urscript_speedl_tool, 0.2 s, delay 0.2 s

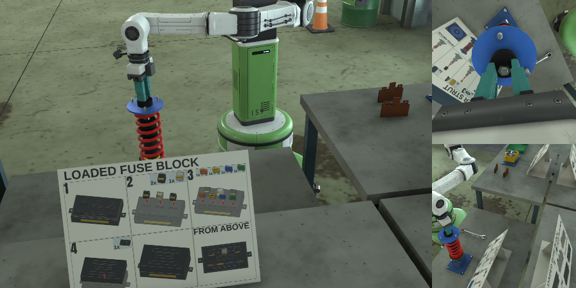R -265 685 1434, 1 100 -1, 33 0 94, 27. Base. Camera 1079, -2 53 85, 100 4 0

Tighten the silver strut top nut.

speedl(in_tool([-0.001, 0.000, 0.004, -0.01, 0.04, -1.99]), a=5)
rq_move(182)
set_base([0.000, 0.000, 0.00])
